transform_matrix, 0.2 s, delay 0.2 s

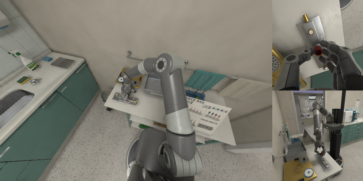R 454 427 92, -8 4 -100, -93 37 9, 22, tips 0 -22 176, 30 16 176, 0 24 178, -30 16 177. Base. Camera 8 180 904, 54 19 -82, 33 -95 0
matrix: -0.371 -0.925 -0.079 0.454 -0.929 0.369 0.039 0.427 -0.007 0.088 -0.996 0.092; gripper: 0.022; thumb: 0.000 -0.022 0.176; index: 0.030 0.016 0.176; middle: 0.000 0.024 0.178; ring: -0.030 0.016 0.177
base: 0.000 0.000 0.000

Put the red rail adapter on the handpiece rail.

matrix: -0.936 -0.351 -0.031 0.451 -0.352 0.932 0.090 0.425 -0.003 0.096 -0.995 0.090; gripper: 0.007; thumb: 0.000 -0.016 0.173; middle: 0.000 0.015 0.175; ring: -0.030 0.016 0.176
base: 0.000 0.000 0.001
